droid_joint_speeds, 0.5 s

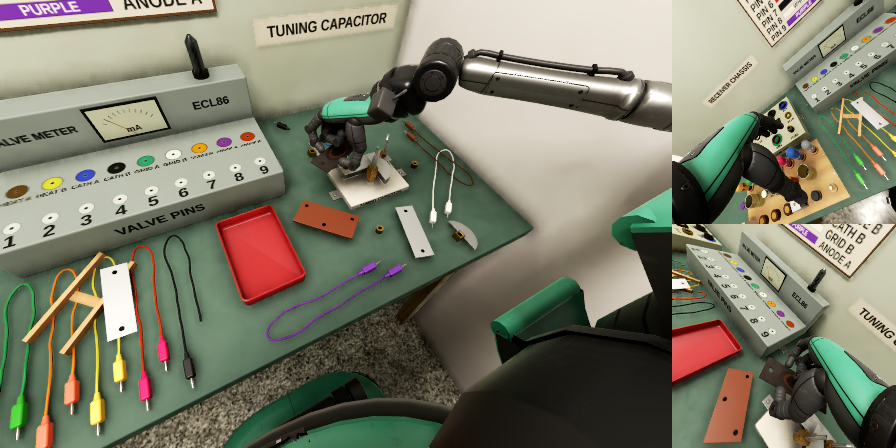R joints 94 84 -92 123 85 -42 16, 469 -226 917, -1 18 -98, 89 46 8, 19, tips 17 22 107, 17 70 108, 6 44 66, -10 42 59, -22 41 53. L joints 85 127 -51 140 105 -66 20, 320 378 1071, 0 0 -100, -100 0 0, 96, tips 15 12 123, 21 -106 124, 4 -106 125, -13 -107 122, -28 -104 102. Torso joints 220. Base. Head -28 47. Camera 134 -37 1260, 49 -32 -81, -46 -89 7

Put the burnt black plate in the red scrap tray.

[0.11, -0.17, -0.25, -0.01, 0.53, 0.15, -0.84, 0.95, 0.000, 0.000, 0.000, 0.000, 0.000, 0.000, 0.000, 0.000, 0.000, 0.000, 0.000, 0.000, 0.000, 0.000, 0.000, 0.00, 0.00, 0.00, 0.00, 0.00, 0.00, 0.00, 0.00, 0.000, 0.000, 0.000, 0.000, 0.000, 0.000, 0.000, 0.000, 0.000, 0.000, 0.000, 0.000, 0.000, 0.000, 0.000, 0.000, 0.000, 0.000, 0.000, 0.00, 0.00]
